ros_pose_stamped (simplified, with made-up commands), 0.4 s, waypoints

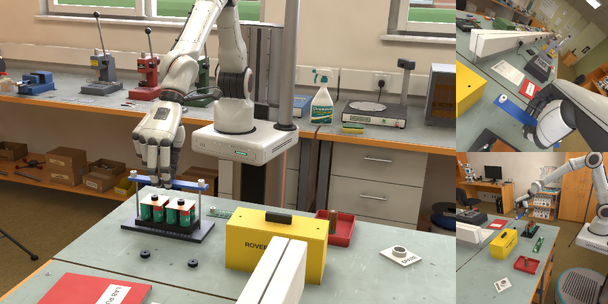R 692 177 186, 2 0 -100, 97 24 2, 23, tips 22 43 176, 34 88 177, 9 87 178, -15 61 79, -31 60 72. Base. Camera 1650 928 686, -81 -48 -33, -52 85 2
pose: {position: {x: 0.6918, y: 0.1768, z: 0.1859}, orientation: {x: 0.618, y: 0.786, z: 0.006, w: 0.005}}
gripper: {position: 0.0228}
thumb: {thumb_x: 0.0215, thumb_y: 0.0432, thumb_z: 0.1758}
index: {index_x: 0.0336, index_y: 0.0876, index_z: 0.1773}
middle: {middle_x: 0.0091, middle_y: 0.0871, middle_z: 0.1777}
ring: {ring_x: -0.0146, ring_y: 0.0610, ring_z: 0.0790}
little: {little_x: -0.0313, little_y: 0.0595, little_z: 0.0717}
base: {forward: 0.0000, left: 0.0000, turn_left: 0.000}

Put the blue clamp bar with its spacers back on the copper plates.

pose: {position: {x: 0.6258, y: 0.1249, z: 0.1779}, orientation: {x: 0.614, y: 0.789, z: 0.001, w: 0.001}}
gripper: {position: 0.0085}
thumb: {thumb_x: 0.0226, thumb_y: 0.0601, thumb_z: 0.1712}
index: {index_x: 0.0325, index_y: 0.0798, index_z: 0.1749}
middle: {middle_x: 0.0080, middle_y: 0.0789, middle_z: 0.1738}
ring: {ring_x: -0.0149, ring_y: 0.0615, ring_z: 0.0787}
little: {little_x: -0.0306, little_y: 0.0594, little_z: 0.0717}
base: {forward: 0.0000, left: -0.0001, turn_left: 0.000}
